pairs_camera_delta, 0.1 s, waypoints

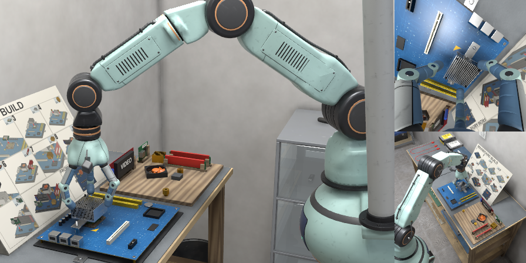R -246 152 1174, -2 94 33, -94 -13 31, 74, tips 0 -45 147, 39 23 147, -39 23 147. Base. Camera 605, 0 -95 -32

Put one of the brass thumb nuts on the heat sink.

position x=+0 y=-10 z=-4 rotation rx=+0.0 ry=+0.5 rz=+0.2 grip=+1 thumb thumb_x=+0 thumb_y=+0 thumb_z=+0 index index_x=+0 index_y=+0 index_z=+0 middle middle_x=+0 middle_y=+0 middle_z=+0 | base forward=-1 left=+0 turn_left=+0.0
